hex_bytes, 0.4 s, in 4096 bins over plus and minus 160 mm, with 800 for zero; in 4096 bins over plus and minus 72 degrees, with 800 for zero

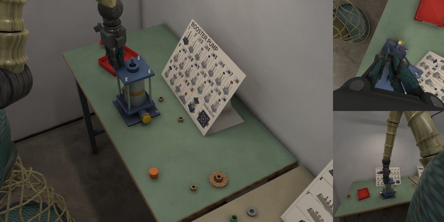R -192 873 1123, -1 100 0, 76 1 65, 15. Base. Camera 1112, 0 71 70, 100 0 0

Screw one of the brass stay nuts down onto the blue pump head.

8098078028037FBD80E05800800800
